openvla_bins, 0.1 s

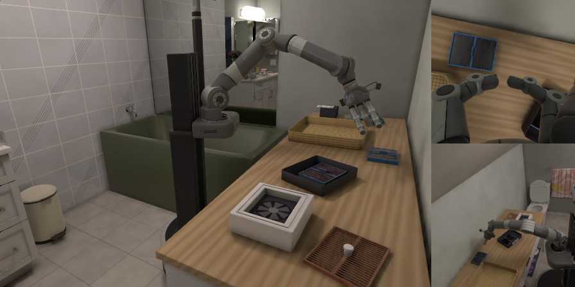R 660 -80 1186, 45 89 5, -41 26 -87, 13, tips 0 -20 158, 30 124 157, 0 17 160, -30 123 159. Base. Camera 509, -3 -95 -33

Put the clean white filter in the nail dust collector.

141 135 137 131 130 136 22 128 128 128 128 128 128 128 128 128 128 128 128 128 128 128
